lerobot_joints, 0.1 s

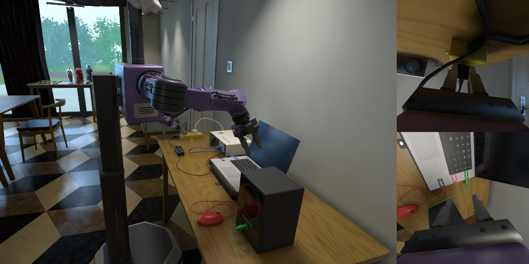R joints 73 104 98 132 40 81 -71, 413 -453 235, 38 -23 -90, 91 -8 40, 45. L joints 107 69 8 119 -55 53 -55, 432 348 52, 81 -10 -58, 13 99 0, 27. Torso joints 827. Base. Camera -166 -1139 585, 41 86 -31, 91 -42 3
{"right_j1.pos": 72.9, "right_j2.pos": 104.4, "right_j3.pos": 97.7, "right_j4.pos": 131.8, "right_j5.pos": 40.2, "right_j6.pos": 80.7, "right_j7.pos": -71.1, "right_grip.pos": 48, "left_j1.pos": 107.3, "left_j2.pos": 68.5, "left_j3.pos": 8.2, "left_j4.pos": 119.3, "left_j5.pos": -55.5, "left_j6.pos": 53.0, "left_j7.pos": -55.4, "left_grip.pos": 28, "t1.pos": 826.6, "forward.pos": 0.0, "left.pos": 0.0, "turn_left.pos": 0.0}

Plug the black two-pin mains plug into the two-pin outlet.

{"right_j1.pos": 72.8, "right_j2.pos": 104.4, "right_j3.pos": 97.6, "right_j4.pos": 131.8, "right_j5.pos": 40.2, "right_j6.pos": 80.7, "right_j7.pos": -71.0, "right_grip.pos": 48, "left_j1.pos": 107.2, "left_j2.pos": 68.4, "left_j3.pos": 8.3, "left_j4.pos": 119.3, "left_j5.pos": -55.5, "left_j6.pos": 53.0, "left_j7.pos": -55.4, "left_grip.pos": 39, "t1.pos": 826.7, "forward.pos": 0.0, "left.pos": 0.0, "turn_left.pos": 0.0}
